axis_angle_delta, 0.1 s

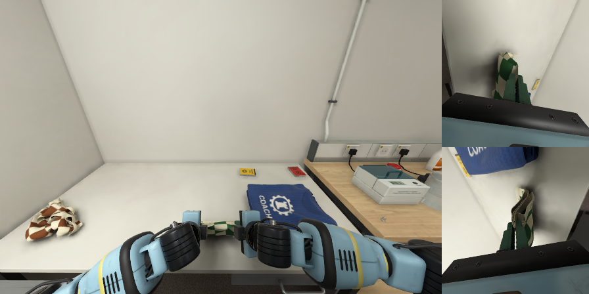R 497 -61 975, 70 26 -66, -68 -2 -73, 5. L 499 83 972, 73 -2 -68, 68 -1 73, 4. Base. Head 0 25. Camera 147 0 1441, 91 0 -42, 0 -100 0

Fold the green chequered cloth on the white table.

right position: -1.6 0.0 -1.6; rotation: 0.08 -1.00 0.00 3.0; gripper: 0.5
left position: -1.6 0.0 -1.5; rotation: -0.09 -0.98 -0.18 2.6; gripper: 0.0
base: 0.0 0.0 0.0
head: 0.0 0.1
